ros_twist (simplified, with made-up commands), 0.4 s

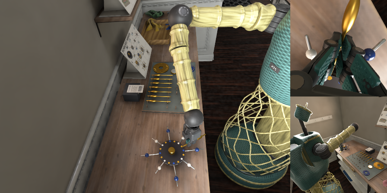R 640 109 39, 0 0 -100, -25 97 0, 4. Camera 869 554 966, -4 -68 -73, -97 20 -13

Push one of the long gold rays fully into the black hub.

twist: {linear: {x: 0.040, y: 0.010, z: 0.001}, angular: {x: 0.00, y: 0.00, z: 0.00}}
gripper: {position: 0.000}
